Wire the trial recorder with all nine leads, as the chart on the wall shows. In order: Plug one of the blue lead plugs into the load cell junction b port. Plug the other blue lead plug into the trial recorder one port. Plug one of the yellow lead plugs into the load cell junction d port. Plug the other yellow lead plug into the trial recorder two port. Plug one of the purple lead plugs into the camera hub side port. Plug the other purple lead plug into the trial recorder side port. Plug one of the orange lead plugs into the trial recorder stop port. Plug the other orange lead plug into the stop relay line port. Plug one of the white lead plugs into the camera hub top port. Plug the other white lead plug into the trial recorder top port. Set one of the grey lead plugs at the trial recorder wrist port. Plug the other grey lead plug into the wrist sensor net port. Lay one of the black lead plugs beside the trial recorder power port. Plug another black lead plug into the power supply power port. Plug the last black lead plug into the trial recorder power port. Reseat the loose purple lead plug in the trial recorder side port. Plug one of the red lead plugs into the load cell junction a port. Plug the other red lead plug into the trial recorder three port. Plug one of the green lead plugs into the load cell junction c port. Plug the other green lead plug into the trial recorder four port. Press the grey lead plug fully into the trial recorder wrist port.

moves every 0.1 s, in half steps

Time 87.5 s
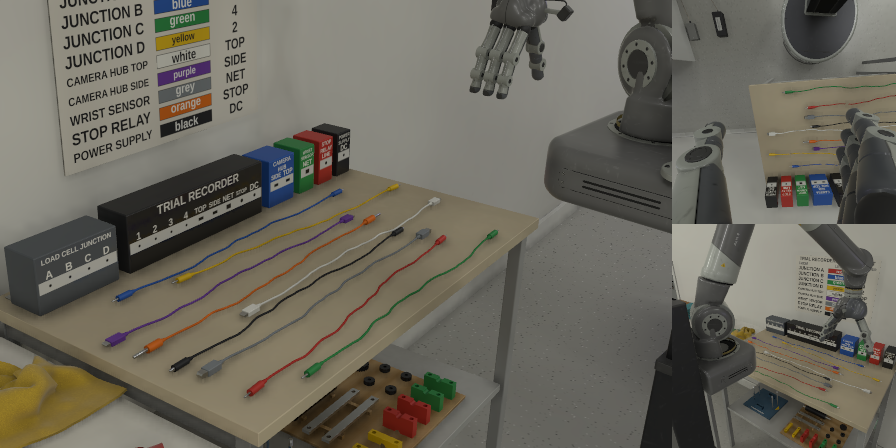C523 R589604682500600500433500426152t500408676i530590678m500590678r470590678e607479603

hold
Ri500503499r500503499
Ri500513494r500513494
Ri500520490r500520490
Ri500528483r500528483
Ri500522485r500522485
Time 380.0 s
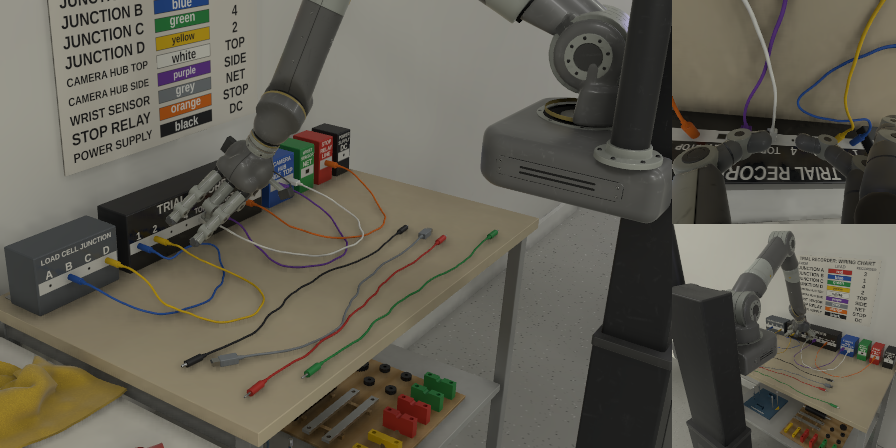C523 R447669651453586518456495410028t500473658i530623659m500524660r470625657e519522619

R528480410500476500500
R524490402499474498500
R524494402499474498500
R521496402498474501500e504482480
R521500402498474501500e501486480
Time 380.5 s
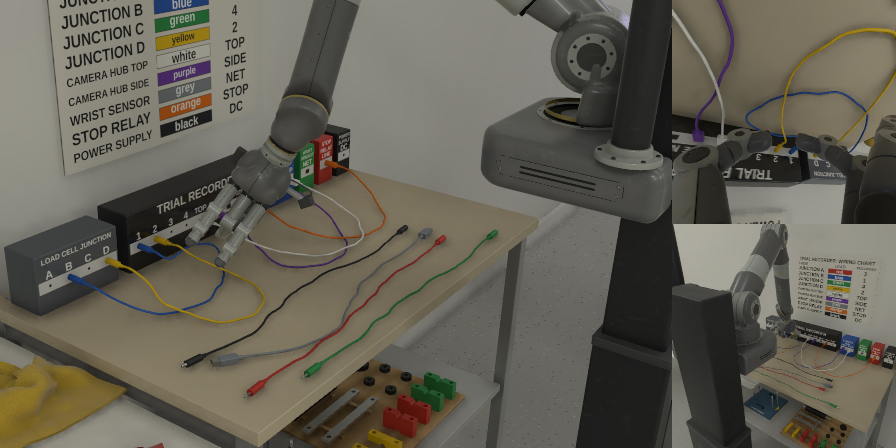C523 R453666624450586506479494402028t500473658i530623659m500525660r470625657e521514612

R520502404499474498500e499490472
R520504401499474498500e497492469
R519504399500474500500e495494467
R518504402500476500500e493496464
R520506404499476498500e493500464
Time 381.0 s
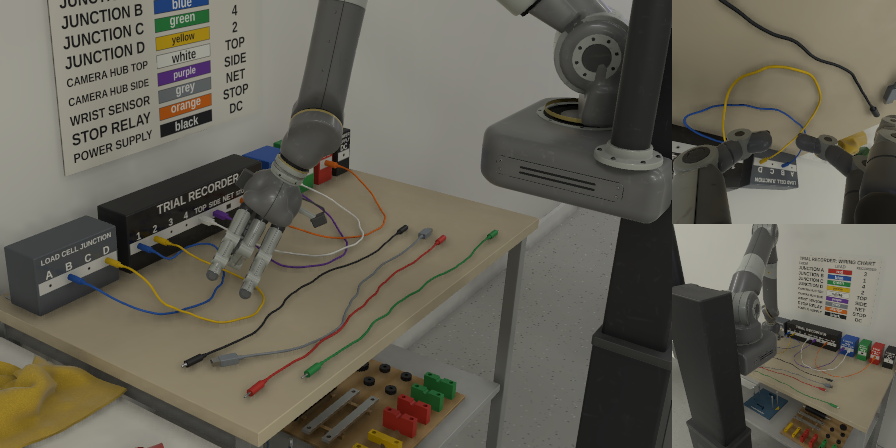C523 R459667596450587494503495400028t500473658i530623659m500525660r470625657e520512602

R518508402497474500500e491502463
R518508402498474501500e490506461
R520510404500474500500
R518514402500474500500
R517516403500474500500
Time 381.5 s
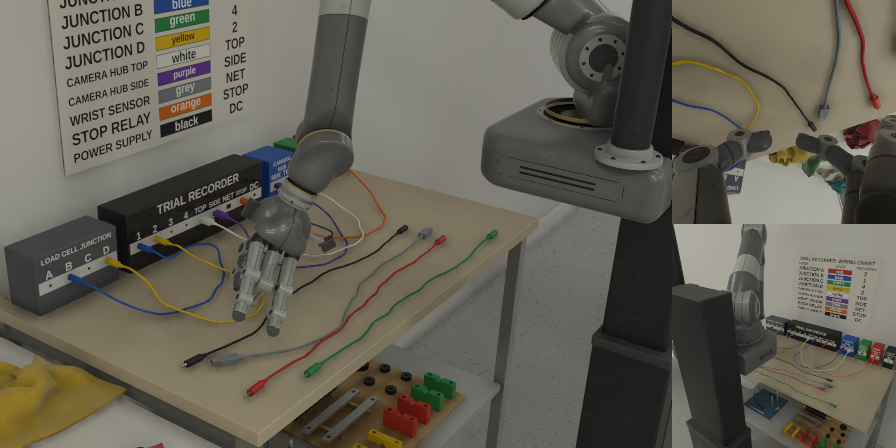C523 R464670569453587482527494404028t500473658i530623659m500525660r470625657e517514590

R517520409499476498500
R513522417497476500500
R510522441498484501500
R508520467
R504512486500498500500
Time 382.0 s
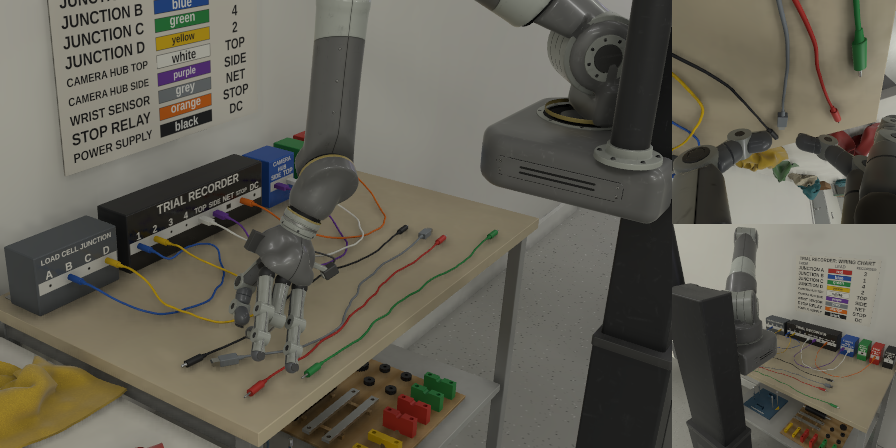C523 R467676553456586475541494409028t500473658i530623659m500525660r470625657e514519580

hold
hold
hold
R500500500
hold
hold
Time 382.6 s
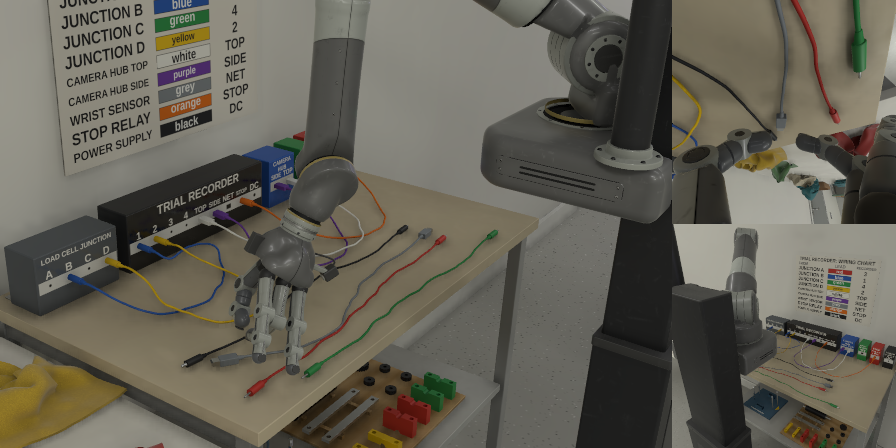C523 R467676553457586475541494409028t500473658i530623659m500525660r470625657e514519580

R496512498
R493528495
R492542494500498500500
R493546495
R496536498
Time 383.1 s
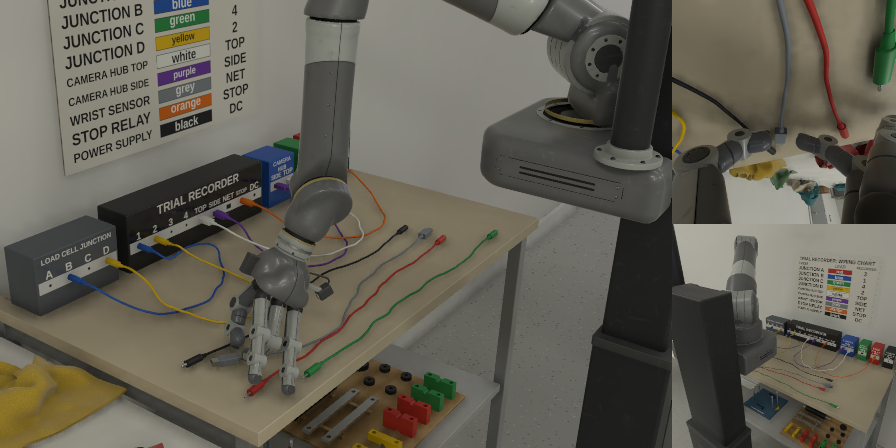C523 R465685551457587474542494409028t500473658i530623659m500525660r470625657e510527579

R500524500
hold
R501504502i500502498
Ri500502498
hold
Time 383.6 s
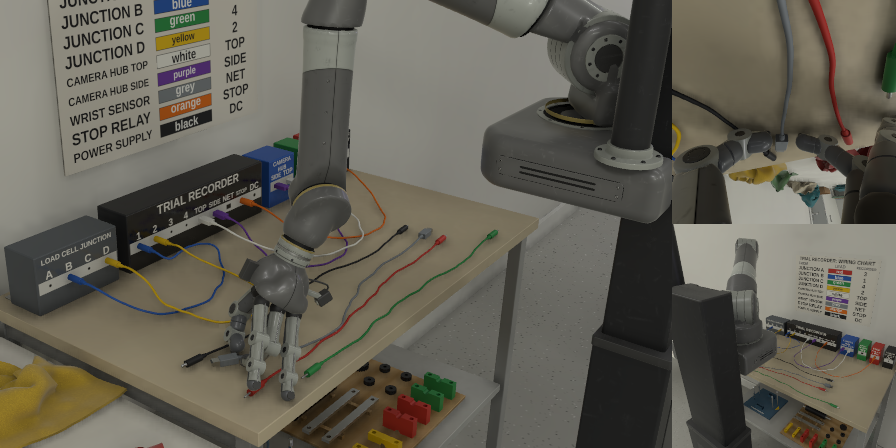C523 R465687551457586474542493409028t500474658i530624658m500525660r470625657e508530579

Ri500503497
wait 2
Rt500504500i500501499m500495500
hold
Rt500504500
Rt500503500m500495500
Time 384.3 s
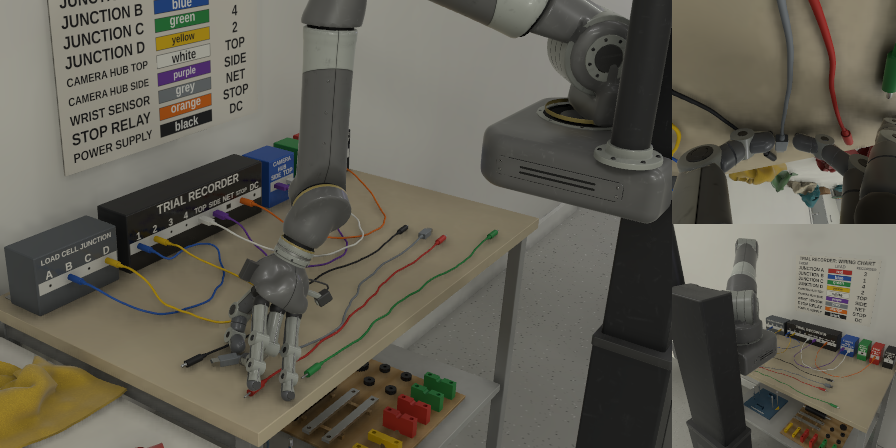C523 R465687552457586474542493409020t500477657i530624657m500520660r470625657e508530579

Rt500503500
Rm500496500
Rt500503500m500495500
Rt500504500
Rm500495500
